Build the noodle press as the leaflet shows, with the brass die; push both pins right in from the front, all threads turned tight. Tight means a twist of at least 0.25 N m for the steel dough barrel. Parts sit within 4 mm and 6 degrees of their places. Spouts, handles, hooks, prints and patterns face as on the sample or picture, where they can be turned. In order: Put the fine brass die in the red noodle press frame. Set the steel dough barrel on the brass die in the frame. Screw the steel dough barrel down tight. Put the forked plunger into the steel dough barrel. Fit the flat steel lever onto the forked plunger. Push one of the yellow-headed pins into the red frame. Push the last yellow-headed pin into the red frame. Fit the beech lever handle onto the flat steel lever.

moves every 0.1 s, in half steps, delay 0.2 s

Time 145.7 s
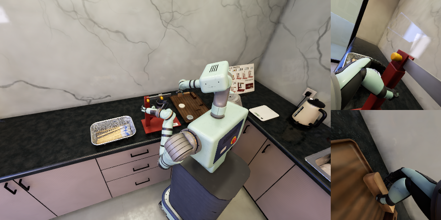C540 R556719582536593511470500595025t513520604i518558605m503558605e601649511 L478676470467526591594500534049t513492605i518430606m503430605e512711380

Rt500499500i500495500m500501500 Lt500490500i500511500m500511500
R501496496t500503499i500497499m500498499 Lt500501500i500502500m500501500
Rt501514496i500492497m500495498 Lt500491498i499507498m500503498
Rt502525492i499487495m500492497 Lt501480494i499513496m500506497
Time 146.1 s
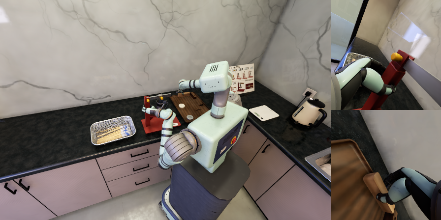C540 R556719582536593511470500595021t513521605i518554606m503555605e601649511 L478675470467526591594500534031t513483605i518439606m503439606e512711380

Rt503527490i499485494m500492497 Lt502475492i499517495m500509497
Ri499484494m500491497 Lt502477493
Rm501491497 Lt502475492i499520494m501512497
hold
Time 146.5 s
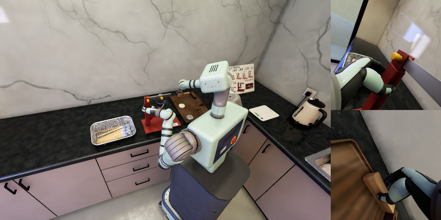C540 R556719582536593511470500595017t513524604i517554605m503554605e601649511 L478676470467526591594500534029t513481604i518439605m503438605e512711380

Rt502525490
hold
R502494493
R503492486
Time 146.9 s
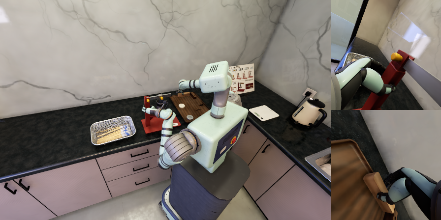C540 R556719582536593511470500595017t513524604i517554605m504554605e601649511 L478676470467526591594500534029t513481604i517439605m504439606e512711380

R506492481
R509492478
R508494476
R508496476
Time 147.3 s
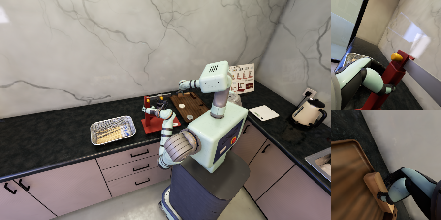C540 R557719579536593511470500595017t513524604i517554605m504554605e605648511 L478676470467526591594500534029t513481604i517439605m504439606e512711380

R505500479
R505500485
hold
hold
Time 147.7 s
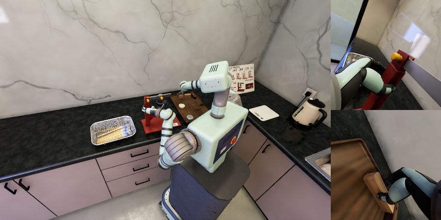C540 R558719575536593511470500595017t513524604i517554605m504554605e608647511 L478676470467526591594500534029t513481604i517439605m504439606e512711380

hold
Rt501513496i500492497m500495498
Rt499500500i500499500m500499500
Rt500499500i500501500m500501500
Rt500499500i500502500m500502500
Rt500499500i500502500m500503500
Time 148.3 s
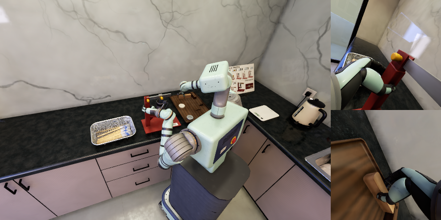C540 R558719575536593511470500596021t513522604i518555605m504555605e608647511 L478676470467526591594500534029t513481604i517439605m504439606e512711380

Rt500498500i500503500m500503500
Rt500494500i500507500m500507500
Ri500506500
hold
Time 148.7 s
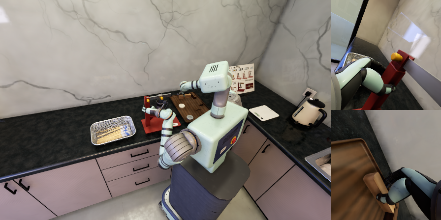C540 R558719575536593511470500595025t513520604i518558605m504558605e608647511 L478676470467526591594500534029t513481604i517439605m504439606e512711380

hold
hold
hold
R499496496501500496500
R499498496504500488500
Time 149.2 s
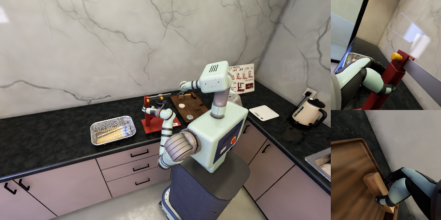C540 R558719575536593511470500595035t513515604i518563605m504563605e608647511 L478676470467526591594500534029t513481604i517439605m504439606e512711380

R499500496508500480500e463504496
R499502496511500471500
R496504495511500464500
R494506496512500464500
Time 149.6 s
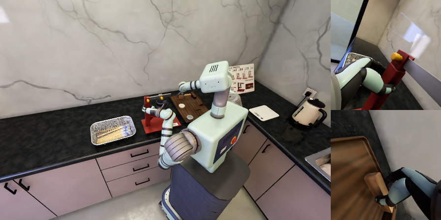C540 R558720575546588514470500595035t513515604i518563605m504563605e601648511 L478675470467526591594500534029t513481604i517439605m504439606e512710380

R494504496512500464500
R498504494512500464500
R498504494510500469500
R499502496508500476500
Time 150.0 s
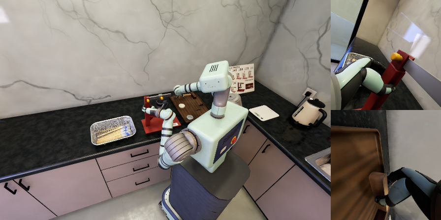C540 R558721575570568522470500595035t513515604i518563605m504563605e589654507 L478676470467526591594500534029t513481604i517439605m504439606e512710380

R501500496505500483500
R501498496
hold
hold
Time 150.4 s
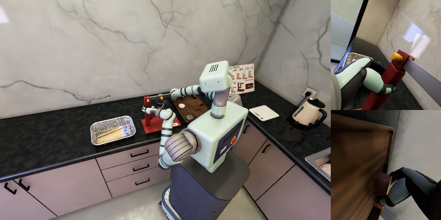C540 R558722575578557524470501596035t513515604i518563605m504563605e583658504 L478676470467526591594500534029t513481604i517440605m504439606e512710380

hold
hold
R503496497
R504496499
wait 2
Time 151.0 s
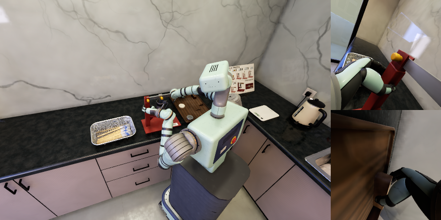C540 R558722575578557524470500596035t513515604i518563605m504563605e583658504 L478676470467526591594500534029t513481604i517440605m504439606e512710380

hold
Rt500506500i500495500m500494500
Rt500511500i500489500m500489500
Ri500491500m500491500
Rt500507499i500496499m500498499
Rt501515495i500492497m500497498
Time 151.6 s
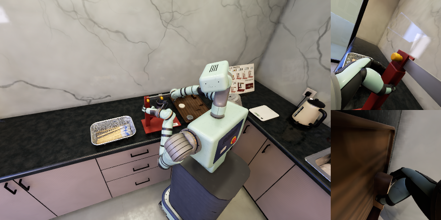C540 R558722575578557524470500596022t513522605i518556605m504556606e583658504 L478676470467526591594500534029t513481604i517440605m504439606e512710380

Rt503524491i499486495m500494497
Rt502523491i499485495m500492497
Rt502524491i499483494m500490496
Ri500482494
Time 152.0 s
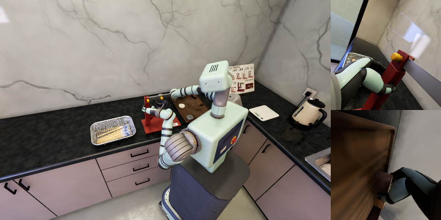C540 R558722575578557524470501596018t513525604i517556605m504556605e583658504 L478676470467526591594500534029t513481604i517440605m504439606e512710380

hold
Ri500483494
hold
hold
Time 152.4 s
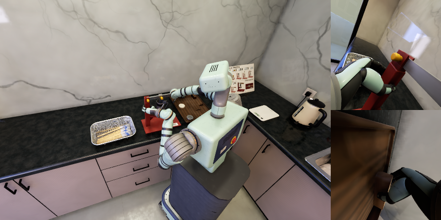C540 R558722575578557524470500596017t513525604i518555605m503555605e583658504 L478676470467526591594500534029t513481604i517440605m504439606e512710380

R501490496
R502484495502498499500
R502472493502494499500 Lt503475491m499511496
R502458487500488500500
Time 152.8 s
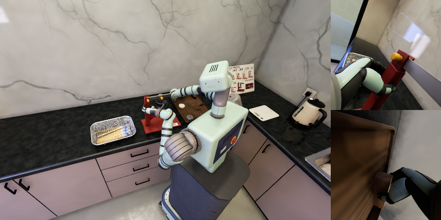C540 R558721575578557524470500595017t513525604i519555605m503555605e584657505 L478676470467526591594500534029t513481604i517440605m504439606e512710380

R499446475500476500500
R500438464500464500500e570432528
R500432453500454500500e578426523
R501432444500446500500e586430514
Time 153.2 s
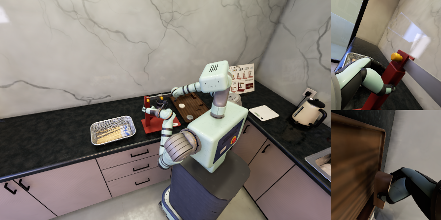C540 R557712572574557536457500590017t513525604i519555605m503555605e596646510 L478675470467526591594500534029t513481604i517440605m502439605e512711380

R499436443498442501500
R496438446498440501500
R491442457499440498500
R485444469499440498500
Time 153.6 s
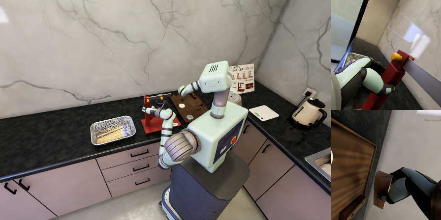C540 R556697560549558565420500560017t513525604i519555605m503555605e616632512 L478675470467526591594501534029t513481604i517439605m502439605e512711380

R478446480500440500500
R474446488500440500500
R479448488500440500500e550468480
R484450485500438500500e548470479
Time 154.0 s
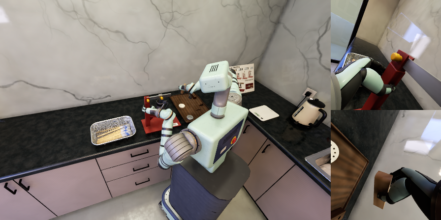C540 R551688556521557579403500525017t513525604i519555605m503555605e630624508 L478675470467526591594501534029t513481604i517439605m502439605e512711380

R492452477500438500500t503525490m500491497e544470476
R497456469501438502500
R503460456500438500500
R507458449500438500500
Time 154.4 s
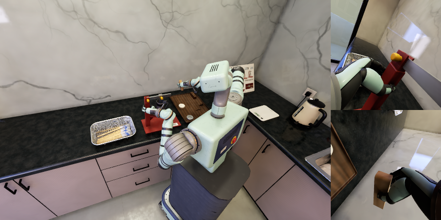C540 R547677551479557579403500474017t513525604i519555605m503555605e640618503 L478676470467526591594501534029t513481604i517439605m502439605e512711381

R508458440501438502500
R510462433501438502500e517472481
R512468426497440499500e521492486 Lt502475492i500519495
R515472422497440499500e519510493
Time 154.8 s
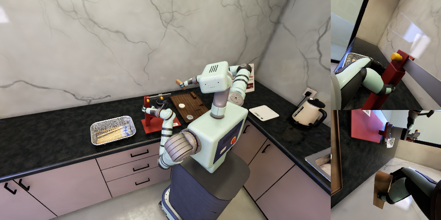C540 R547670540449556565421500438017t513525604i519555605m503555605e646610497 L478675470467526591594501534029t513481604i517440605m502439605e512711381

R514472421499438498500e514514497
R513474419499438498500
R511478419500438500500
R506478423500438500500
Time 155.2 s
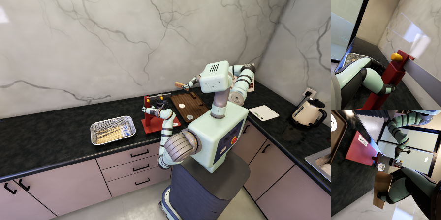C540 R549664520425557532461500408017t513525604i519555605m503555605e650612496 L478676470467526591594500534029t513481604i518439606m502439605e512711380

R503480431500438500500
R498482441500438500500
R490486448499444498500
R482488455499452498500e437488525
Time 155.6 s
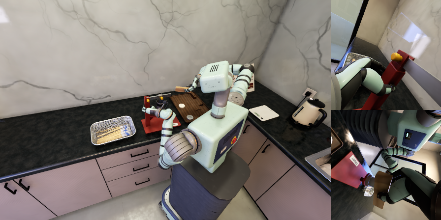C540 R550660506418557500500501400017t513525604i519555605m503555605e644610499 L478675470467526591594500534029t513481604i518440606m502439605e512711380

R479492465500466500500e443486518
R475494473500478500500
R479494482
R485496488
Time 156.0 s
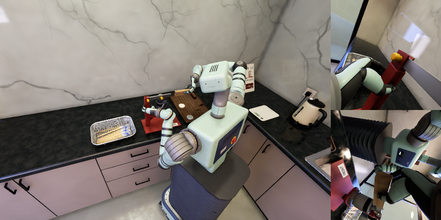C540 R546659497422558475531500405017t513525604i519555605m503555605e632608503 L478676470467526591594500534029t513481604i518440606m502439605e512711380

R494496494
hold
hold
hold
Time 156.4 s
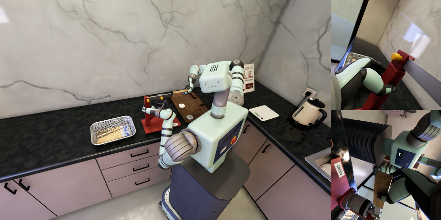C540 R543659495423558473534500406017t513525604i519555605m503555605e631608503 L478676470467526591594500534029t513481604i518440606m502439605e512711380

hold
hold
R501496497500498500500
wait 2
R496498495501500502500
R492498494
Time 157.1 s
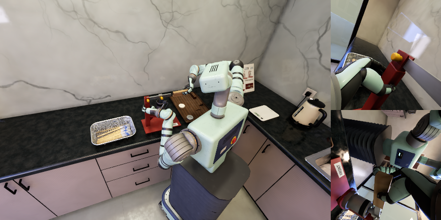C540 R543659495423558472534500406017t513525604i519555605m503555605e630608503 L478676470467526591594500534029t513481604i518440606m502439605e512711380

R489498493
R487498492501500502500
R485498493
R487496492
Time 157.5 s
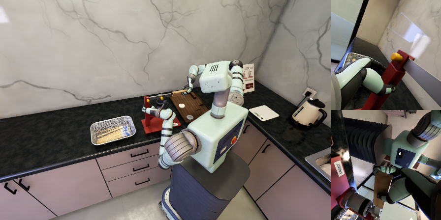C540 R541659495423557472534500406017t513525604i519555605m503555605e628608504 L478676470467526591594500534029t513481604i518440606m502439605e512711380

R488496491
R488496491499500503500
R492498494497500510500
R497498497493500517500
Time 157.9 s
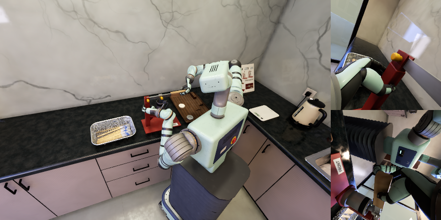C540 R538659494422557472534501406017t513525604i519555605m503555605e626608505 L478676470467526591594500534029t513481604i518440606m502439605e512711380

R499500496490500527500
R498502494488500532500
R498502494487500534500
R499502496486500537500
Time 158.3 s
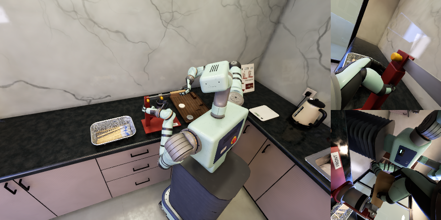C540 R537659494414540469534500406017t514525604i519555605m503555605e629613506 L478675470467526591594500534029t513481604i518439606m502439605e512711380

R499502496486500539500
R499502496488500536500
R496502495488500536500e489532510
R494502496487500534500 Lt501475492i499519494m501511496
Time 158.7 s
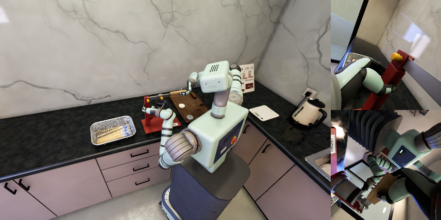C540 R537659494407515466534500406017t514525604i519554605m503555605e630620507 L478676470467526591594500534029t513481604i518439606m502439605e512711380

R489500493490502525500
R483498489495500515500
R483496487498500507500
R481496488
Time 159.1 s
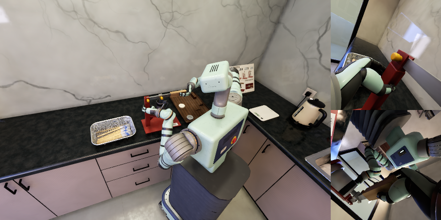C540 R536660493406492466534500406017t513525604i519554605m503555605e628625509 L478675470467526591594500534029t513480604i518439606m503439605e512711380

hold
hold
hold
R489496493
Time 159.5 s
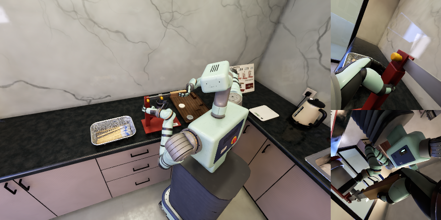C540 R535660493406491466534500406017t513525604i519554605m503555605e628625509 L478675470467526591594500534029t513480604i518439606m503439605e512711380

R485496493
R482494492
R480494490
R480496490
R479496488
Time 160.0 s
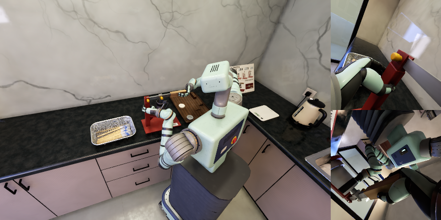C540 R534660493406491466534500406017t513525604i519554605m503555605e626626509 L478675470467526591594500534029t513481604i518439606m503439605e512711380

R478494487
R476494487
R474494486
R473494484
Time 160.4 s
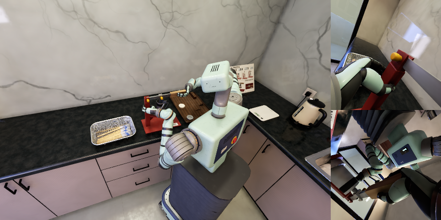C540 R532660492406491466534500406017t512525604i519554605m503555605e625626510 L478675470467526591594501534029t512480604i518438606m503438605e512711380

R474494486
R472494487
R472494487
R474494486
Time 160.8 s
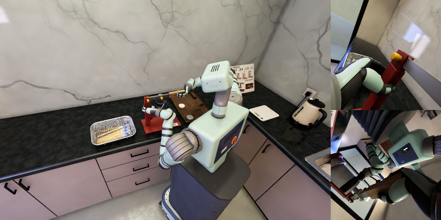C540 R530660491406491466534500406017t512525604i519554605m503555605e623626510 L478675470467526591594500534029t512480604i518438606m503438605e512711380

R474494486
R473494484
R473494484
R475494483
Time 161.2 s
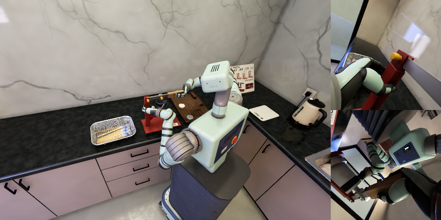C540 R527660490406491466534500406017t513525604i519554605m503555605e621626510 L478675470467526591594500534029t512480604i518438606m503438605e512711380

R475494483
R475494483e475496502
R473496484e475496502
R472494482e480504503 Lt502477492i499521493m501513496
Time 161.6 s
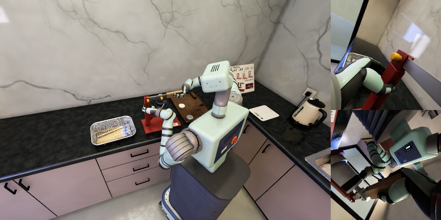C540 R525660489406491466534500406017t513525604i519554605m503555605e620626511 L478675470467526591594500534029t512480604i518438606m503438605e512711380

R472494482
R473494484
R474494486
R476494485
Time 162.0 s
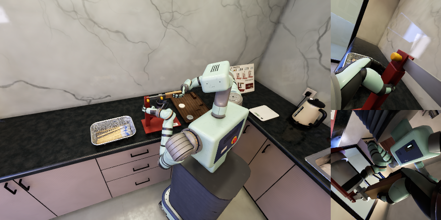C540 R523660488406491467534500406017t512524604i519554605m503554605e618626511 L478675470467526591594500534029t513480604i518439605m503438605e512711380

R478494485
hold
hold
R483494489
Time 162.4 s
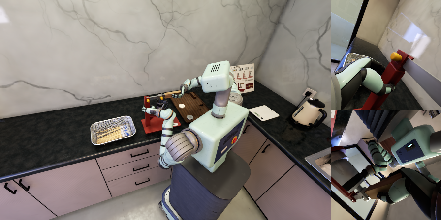C540 R522660488406492467533500406017t512524604i519554605m503554605e617626511 L478675470467526591594501534029t513480604i518438605m503438605e512711380

R488494490
R495494491
R500494494
R505494496
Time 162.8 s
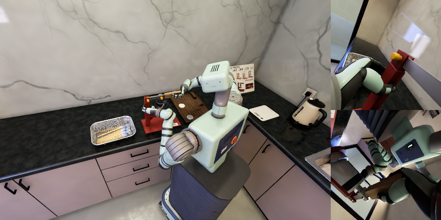C540 R523660488406492467534500406017t513524604i519554605m503554605e618626511 L478676470467526591594500534029t513481604i518439605m503439605e512711380

R509496497
R508496497
R506496498 Lt502474492i499518495m500510497
hold
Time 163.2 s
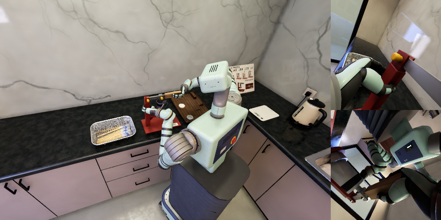C540 R523660488406491467534500406017t513524604i519554605m503554605e619626511 L478676470467526591594500534029t513482604i518440605m503440605e512711380

hold
R503496497500500500500
L503496497
hold
hold
R501496497500500500500
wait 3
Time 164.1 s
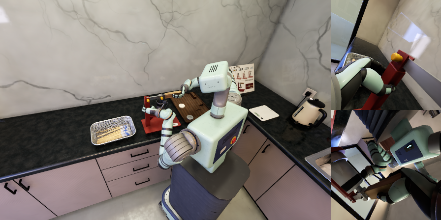C540 R523660488406492467533500406017t513524604i519554605m503554605e620626511 L478675470467526591594500534029t513481604i517440605m503439605e512711380

R503496497t501519494i499489497m501494498
R506496498501498502500t500506498i500497499m500498499
Rt500499500i500501500m500501500
R506496498t500499500i500501500
Rt500499500i500502500m500502500
Rt500499500i500502500m500503500
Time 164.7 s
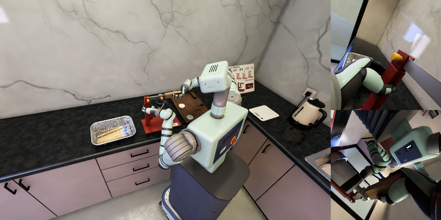C540 R524659488406491466534500406022t513521605i519555605m503556605e620626511 L478675470467526591594500534029t513481604i517440605m503439605e512711380

Rt500494500i500506500m500506500
Rt500490499i499509500m500509500
Rt500492500
Rt500496500
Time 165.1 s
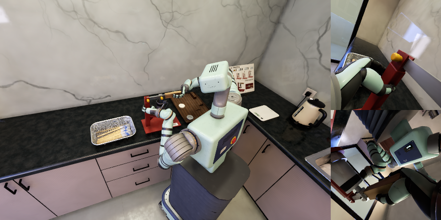C540 R524660488406491466534500406032t513517604i519561605m503562605e620626511 L478675470467526591594500534029t513481604i517440605m503439605e512711381

hold
hold
hold
hold
hold
hold
L501496497
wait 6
Lt501475492i500519494m501511496
Lt501477493i500517495m501510496
Lt500490498i500508499m500505499
Lt501500500i499500500m499500500
L503496497t500501500i499499500m500499500
Lt500501500i500498500m500498500
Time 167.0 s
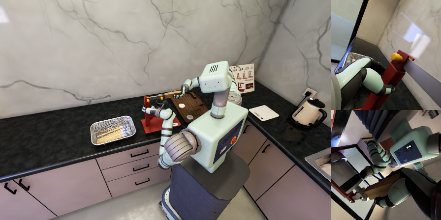C540 R524659488406491466534500406040t513512604i518565605m503566605e620626511 L478675470467526591594500534031t512482604i517439606m503439606e512711381

L501498497t500502500i500498500m500498500
Lt500504500i500497500m500497500
Lt500509500i500491499m500491499
Lt500510500i500491499m501491499
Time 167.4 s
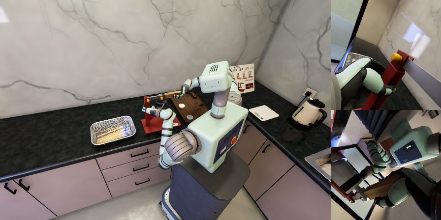C540 R524659488406491466534500406040t513512604i518565605m503566605e620626511 L478675470467526591594500534036t512485604i517435606m503435606e512711380

Li501494500m501494500
hold
hold
hold
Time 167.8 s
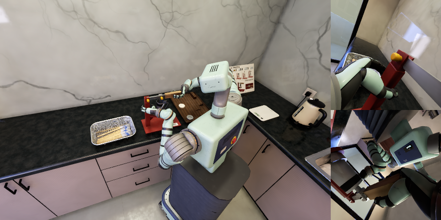C540 R524659488406491466534500406040t513512604i518565605m503566605e620626511 L478675470467526591594500534054t512494604i518427606m504427606e512711380

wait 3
R506496500 L503496490
R513494502 L505496483
R523492505 L508496474
R531492508 L511494466
R539492509 L514494457
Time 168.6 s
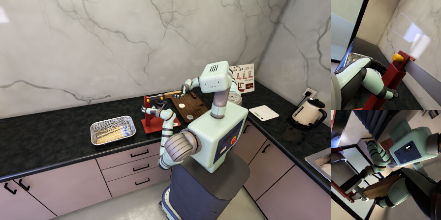C540 R527659489406491466534500406040t513512604i518565605m503566605e622626510 L479675467467526591594500534054t512494604i518427606m504427606e513712378

R547490513 L517492452e510510469
R552488515 L518492449e508510469
R555488518 L518490449e511508471
R553488517500498500500 L515488454e514506474
